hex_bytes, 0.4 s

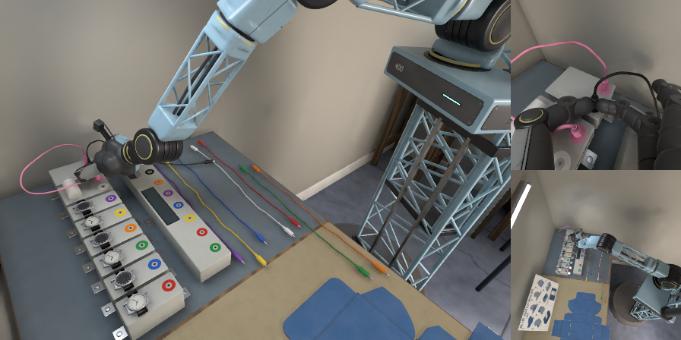R -401 534 658, -79 52 33, 39 0 92, 3, tips 0 -16 159, 30 95 176, 0 11 162, -30 95 177. Base. Camera 612, 6 61 79, 100 -9 0

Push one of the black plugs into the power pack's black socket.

81F8007ED802807806FF98006EF8A18008F877F8009B59348008DF789800800800
